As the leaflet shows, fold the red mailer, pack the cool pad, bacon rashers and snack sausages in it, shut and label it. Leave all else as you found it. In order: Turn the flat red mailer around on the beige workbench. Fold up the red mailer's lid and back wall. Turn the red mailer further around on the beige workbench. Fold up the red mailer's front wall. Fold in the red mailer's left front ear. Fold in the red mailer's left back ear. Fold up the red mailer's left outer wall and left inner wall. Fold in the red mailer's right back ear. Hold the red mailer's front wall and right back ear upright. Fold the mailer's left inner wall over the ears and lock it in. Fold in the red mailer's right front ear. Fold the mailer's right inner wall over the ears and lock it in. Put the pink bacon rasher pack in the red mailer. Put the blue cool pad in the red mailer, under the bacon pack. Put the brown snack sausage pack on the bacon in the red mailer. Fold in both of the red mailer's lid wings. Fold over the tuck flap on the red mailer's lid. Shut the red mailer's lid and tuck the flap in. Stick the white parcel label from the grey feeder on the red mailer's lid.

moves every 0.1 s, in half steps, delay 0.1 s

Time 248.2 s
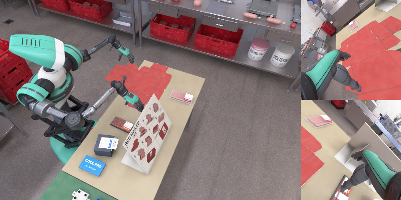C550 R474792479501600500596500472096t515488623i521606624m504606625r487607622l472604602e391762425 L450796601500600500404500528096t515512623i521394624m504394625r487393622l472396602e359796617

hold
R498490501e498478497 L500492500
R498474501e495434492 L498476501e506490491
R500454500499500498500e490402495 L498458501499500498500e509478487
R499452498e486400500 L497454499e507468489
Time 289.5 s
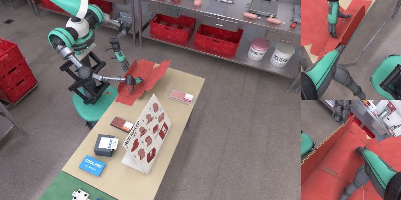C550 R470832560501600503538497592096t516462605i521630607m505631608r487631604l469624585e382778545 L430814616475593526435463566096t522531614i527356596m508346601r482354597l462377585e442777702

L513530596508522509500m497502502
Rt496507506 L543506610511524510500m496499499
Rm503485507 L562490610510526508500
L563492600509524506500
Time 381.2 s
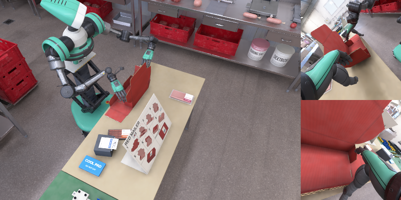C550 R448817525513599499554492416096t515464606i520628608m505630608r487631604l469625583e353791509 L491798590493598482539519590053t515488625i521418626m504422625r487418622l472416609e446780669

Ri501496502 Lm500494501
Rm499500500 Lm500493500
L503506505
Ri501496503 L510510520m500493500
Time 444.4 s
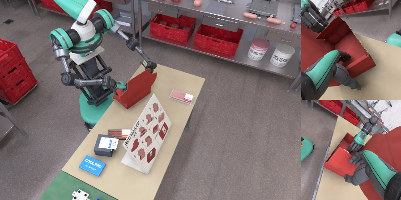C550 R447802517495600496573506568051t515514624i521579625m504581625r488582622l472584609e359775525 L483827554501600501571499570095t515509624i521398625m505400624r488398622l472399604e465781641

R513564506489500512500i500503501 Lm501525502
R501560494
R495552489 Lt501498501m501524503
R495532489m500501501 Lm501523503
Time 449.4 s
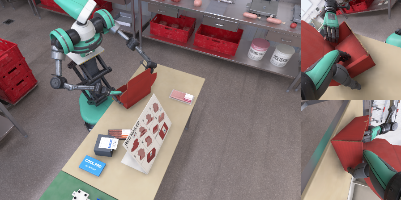C550 R449822507550569448572500570017t516547622i521580625m504577624r488578622l473579610e329794534 L484827554501600501571498570095t515508624i521398625m504399625r488398622l472399604e465781641

hold
Rr500502501 Lm499510504
R507496503
R506492501
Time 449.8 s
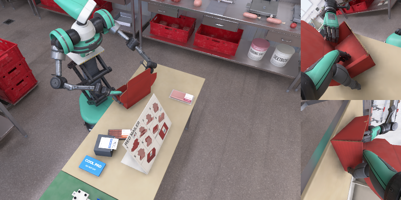C550 R449822507550569448572500569016t516547622i521580625m504576624r488575621l473578610e329793534 L484827554501600501571498570095t515508624i521398625m504398625r488398622l472399604e465781641

R504490500t503532481i499480496m500490498r500497499l500499500
R503488501r500494499
R503486501t502532481i499480495m500489497
Rt502532481i499481496m500489497r500495499l500499500
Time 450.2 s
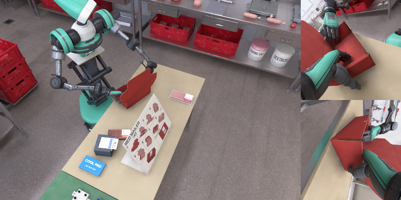C550 R448822507549570448572501569011t517549622i521576625m504575624r488573621l473577609e329793534 L484827554500600501571499570095t515508624i521398625m504398625r488398622l472399604e465781641

Rt502532481m500489497r500495499
R506488501t501532481 Lm499510503
Rt501531482m500492498r500495499l500499500
hold
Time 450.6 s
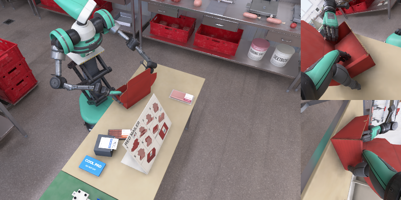C550 R448821506549570448572501569003t518552622i521571624m504571624r487571621l473576609e328793533 L484827554501600501572499570095t515508624i521398625m504398625r488398622l472399604e465781641

Rt501532481i500487496m500491497
R507500503t499527485i500489497m500492497
R507516503t498523488i500491498m500493498r501496499 Lm498509504
R507530503t498520489i500493498m500494498
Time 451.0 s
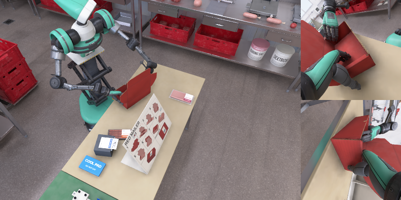C550 R448821506549570448572501569003t517552623i521571624m504571624r487571621l473576609e328793534 L484827554501600501571498570095t515508624i521398625m504398625r488398622l472399604e465781641

R507544503t498519491i500494499m500495499
R508550502t502522489m500496499r500498500
R507550500t503521489
Rt504521490i500496499 L506546506m501510503
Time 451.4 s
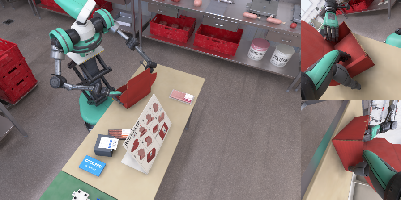C550 R448823507550570449573499569004t513551623i521570624m504570624r488571621l473576609e329793534 L484827555501600502571498570095t515508624i521398625m502397625r488398622l472399604e465781641

R507548500t504520490
Lm502510503
Rt505520491m500497500
Rt505519491
L507546507
Lm502510503
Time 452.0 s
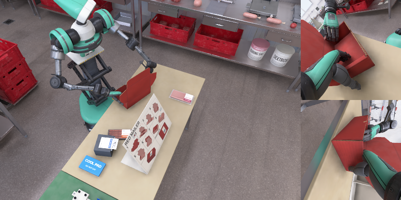C550 R448823507549571450573498569005t513550623i521570624m504570625r488571621l473576609e329793534 L483827555501600501571498570095t515508624i521398625m503398625r488398622l472399604e465781641

R507540500t506527486i500492499m500495499r500497500 L507534507t501505499i500495499m503504504r500495499l500496498
R507530500t506529484i500491498m500495498 L507514507t501507497i500493497m503500503r500492498l500494496
R510522501r500496499 L507482507m503499502
R511516503r500498499 L506440506m503499501
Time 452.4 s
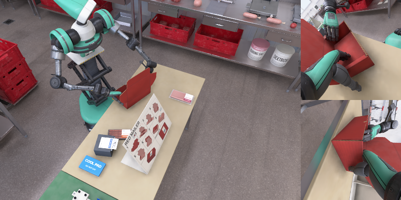C550 R448823507549571450572499569004t513551623i521570624m504571624r487571622l473576609e329793534 L484825556502600506571495571096t516514622i521395624m505396627r488391620l472394601e466781641

R508514502m501494498r500496499 L509402504m501497498
R504514502 L509388506m499495497
R510514508 L512400519
R522514519 L518416536m499497498
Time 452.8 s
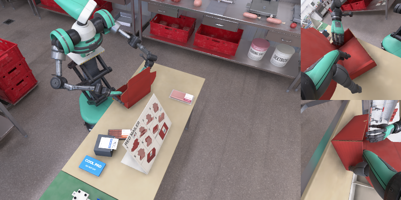C550 R449823507550571450572499570004t513552623i521571624m504572624r487572622l473576609e329793534 L486804558505600508571491570096t515515621i521395624m505392625r488390620l472393600e470774642

R530514529 L525442551
R531514530 L530464559
R529514531 L528480560
R528514530 L527484558
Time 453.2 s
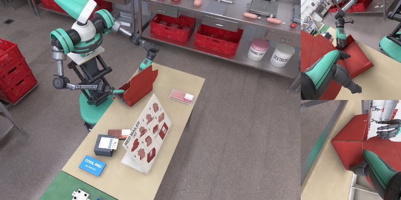C550 R455823513550571450571499570004t513552623i521571624m504572624r487572622l473576609e334795535 L491795570505600509571491570096t515515621i521395624m504391624r488390620l472393600e473772649

R535514537 L531486568
R548514546 L534490585
R553514554 L530494574
R551514551 L514498538
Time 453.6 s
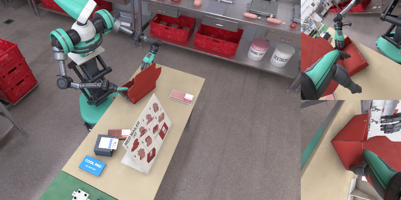C550 R463823521550571450571499570004t513552623i521571624m504572624r487572622l473576609e341797538 L497792585505600509571491570096t515515621i521395624m504391624r488390620l472393600e475772661

R540514541 L504502507
R527514528
R515514517
hold
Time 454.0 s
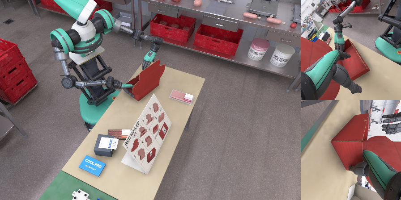C550 R469823527550571450571499570004t513552623i521571624m504572624r487572622l473576609e347798541 L497792586504599509571491570096t515515621i521395624m504391624r488390620l472393600e475772661

hold
hold
Rt505526486 L504500502497496499500t500501500e503496512
R504508502t503513494i500495499m500497499r500498500 L507492515492476498500i500495498m500499500r500499499l500499500
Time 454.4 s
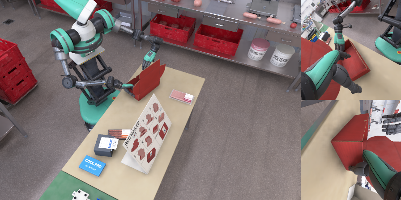C550 R469823527550571450571499570004t513552623i521571624m504572624r487572622l473576609e347798541 L497792586504600508570491571096t515515621i521395624m504391624r488390620l472393600e475772662

R505502504t500499500i500501500m500500501r500501500 L515484531485454498500
R505498504m500501500l500501500 L517478539480440498500i500495498
R503494505497502499500t500499500i500502500m500502500r500502500l500502500 L516476540480438498500
R499482506502500503500t500499499i500502500m500502499r500502500l500503500 L514476538480438498500
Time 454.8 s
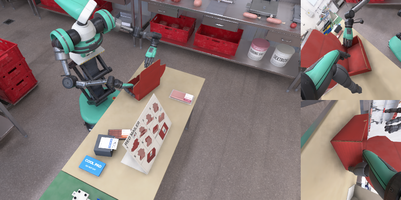C550 R470822528550571449571500570008t513549623i522572625m504573625r487574622l473577609e347798541 L500788592505600498539500592096t516516621i521392623m504390624r488389619l472392600e472774680

R496464509509500511500t500497499i500503500m500503500r500504500l500504500 L514476538480438498500
R494438513521498522500t500483499i500509500m500509500r500508500l500509500 L513476539479438497500
R492418521533496534500t501472501i500515501m500514501r500513500l500511500 L513478539481440496500e461496581
R490404525540496541500t501467502i500518501m500518501r500516500l500513498 L512478538482440497500e459504566
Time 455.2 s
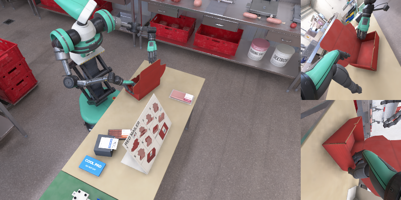C550 R468811531539583461570501571031t514536623i522582625m504582625r487582622l473586610e354793537 L503783600511598486496514599096t515516621i521392623m504390624r488389619l472392600e465773698

R490404530544496543500t501471501i499519500m500518500r500516500l500513496 L512480535480438498500e455516549
R489414528541496543500t501476501i499517499m500518500r500516500l499515493 L512480535480438498500e454526536
R489430524535494537500t500480500i500517495m500518497r500515498l500514492 L512480538482438497500e456536520
R492458514521496522500t500481499i500516492m500517493r500518494l500514490 L512480538482438497500
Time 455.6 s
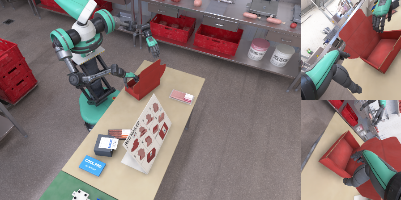C550 R465795537514598487567501574088t515502625i521605624m504606625r487603622l472604602e369781534 L506778607520595478455529584096t515516621i521392623m504390624r488389619l472392600e456778706

Rt500483496i500514491m500517489r500518491l499514489 L511480536482438497500
Rt501483494i500518487m500514490r500518489l497516486 L511480536482438497500
R500500500t500488494i500512491m500511492 L510480531483442499500
Ri500506496m500505497r500505496l499505495 L508488521490462499500
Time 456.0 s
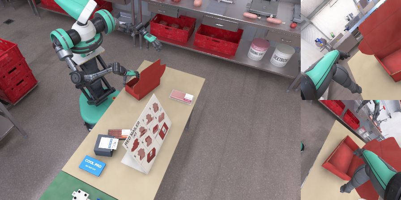C550 R464793538510599490567500574096t515481619i521625611m504624613r487624610l471620589e371779534 L509773614532592476425540553096t515516621i521392623m504390624r488389619l472392600e450785706

Ri500499501m499500500r500499500l500502498
Ri500496503m500497502r500497502l501500500
Rt502500500i500496503m500496503r500496503l500499501
Rt500501501i500496504m500496504r500495504l501497503
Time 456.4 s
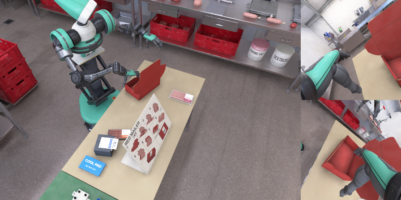C550 R464793538510599490567500574096t515478617i521623613m504623614r487623611l471621588e371779534 L509773615534591477422541547096t515516621i521392623m504390624r488389619l472392600e450786705

Rt499500501i500496504m500496504r500495504l501496504
R498500501t499500500i500495503m500495503r500495504l501496504
R498498504t501499499i500495503m500495503l500496504 L498500501
Rt503499500i500496503l500496503
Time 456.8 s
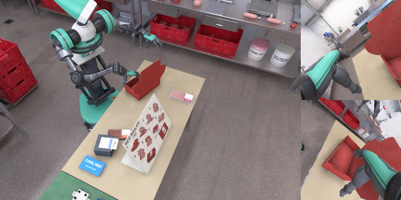C550 R464792538511599490567500574096t515478618i521618617m504618618r487617616l472616593e370779534 L509773615534591477422541548096t515516621i521392623m504390624r488389619l472392600e450786705

Rt501500500m500498502l500497503
Rt501500500i500498501
hold
hold
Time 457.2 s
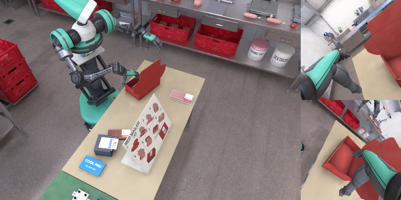C550 R464792539511599490567500574096t517479618i521615619m504616620r487616616l472613596e370779534 L509773615534591477422541548096t515516621i521392623m504390624r488389619l472392600e450786705

Rt499500500 B499502499
Rt498500500 B498504497
B497508495
B496512493
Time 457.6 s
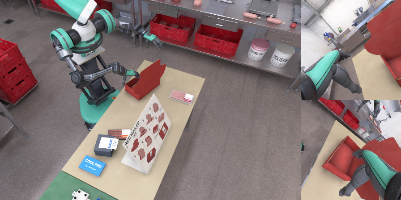C550 R464792539511599490568500574096t515478618i521615619m504616620r487616616l472613596e370779536 L510773615534591477422541548096t515516621i521392623m504390624r488389619l472392600e451786706

B494516490
B493519488
B491522486
B490525484
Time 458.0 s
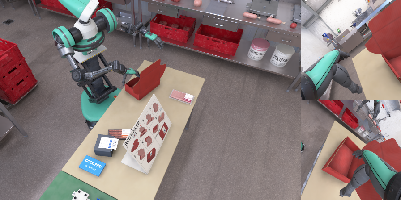C550 R464792544510599490570500571096t515478618i521615619m504616620r487616616l472613596e370779543 L512773618533591476424541551096t515516621i521392623m504390624r488389619l472392600e457786711

B489529481
B488532479
B487535478
B486538476
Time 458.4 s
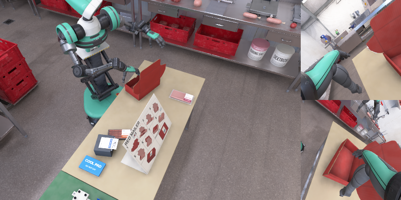C550 R464792551510599489574500567096t515478618i521615619m504616620r487616616l472613596e371779555 L517773622531591474427541555096t515516621i521392623m504390624r488389619l472392600e466786718

B485541474
B484543473
B484545472
B483547470
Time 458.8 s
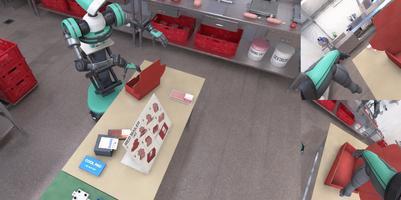C550 R465792559509599489578500562096t515478618i521615619m504616620r487616616l472613596e372779568 L522773627530591472431541560096t515516621i521392623m504390624r488389619l472392600e476786724

B482549469
B482551468
B481552467
B481553466
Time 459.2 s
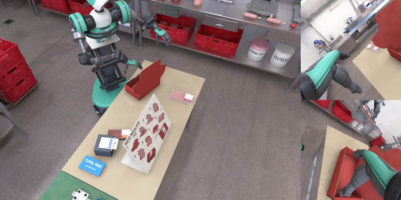C550 R467792571508599488584500554096t515478618i521615619m504616620r487616616l472613596e376779591 L531773633527591469437541566096t515516621i521392623m504390624r488389619l472392600e497786735

B480554466
B481555465
B480555465
L500500500 B480555465
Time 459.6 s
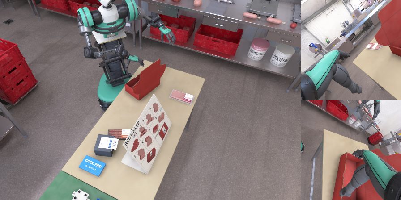C550 R470792583506599487589500545096t515478618i521615619m504616620r487616616l472613596e382779612 L540773638523591467444541572096t515516621i521392623m504390624r488389619l472392600e517786743

B480554466
B481554466
B481554466
B481553466
